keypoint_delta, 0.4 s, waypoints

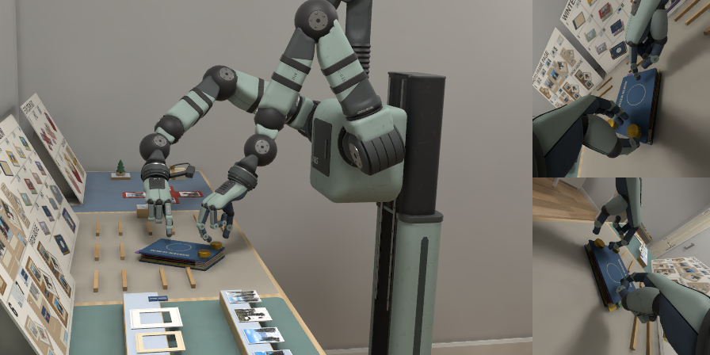R -214 431 1545, 2 99 -12, 19 -12 -97, 0, tips 28 66 79, 24 92 102, 5 34 54, -8 31 49. L -91 416 1472, 0 100 0, 82 0 57, 31, tips 12 -17 105, 20 -61 105, 5 -61 105, -8 -34 56. Base. Camera 469, 1 19 98, 100 -3 0

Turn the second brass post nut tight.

R485509487499499506503500506t499501500i500501500m500500501r500500500 L500500500464500517533500483t500500500i501499501m500500500r500500500 B500500500
